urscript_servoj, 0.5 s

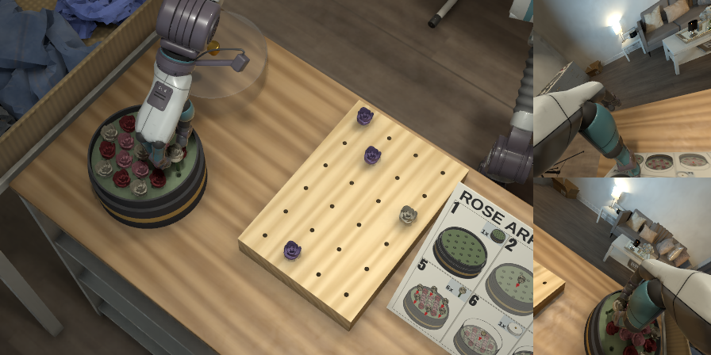R joints 65 110 -32 98 96 -50 18, 612 -736 170, 1 0 -100, 96 -29 1, 15, tips 22 32 153, 23 80 155, 9 55 78. L joints 116 8 -42 89 36 -115 47, 830 -53 295, 0 0 -100, -100 0 0, 119, tips 21 13 152, 30 -130 154, 6 -130 154. Torso joints 282. Camera 1224 -335 1441, -43 -16 -89, -30 95 -3
servoj([1.1356, 1.9240, -0.5644, 1.7154, 1.6790, -0.8647, 0.3211]) # right
rq_move(223) # right
set_thumb([0.022, 0.032, 0.153]) # right
set_index([0.023, 0.080, 0.155]) # right
set_middle([0.009, 0.055, 0.078]) # right
servoj([2.0210, 0.1378, -0.7315, 1.5504, 0.6228, -2.0076, 0.8146]) # left
rq_move(0) # left
set_thumb([0.021, 0.013, 0.152]) # left
set_index([0.030, -0.130, 0.154]) # left
set_middle([0.006, -0.130, 0.154]) # left
set_torso([0.282])

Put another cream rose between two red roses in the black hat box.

servoj([1.1318, 1.9157, -0.6172, 1.7307, 1.6487, -0.8084, 0.3430]) # right
rq_move(254) # right
set_thumb([0.023, 0.043, 0.151]) # right
set_index([0.025, 0.069, 0.152]) # right
set_middle([0.009, 0.055, 0.079]) # right
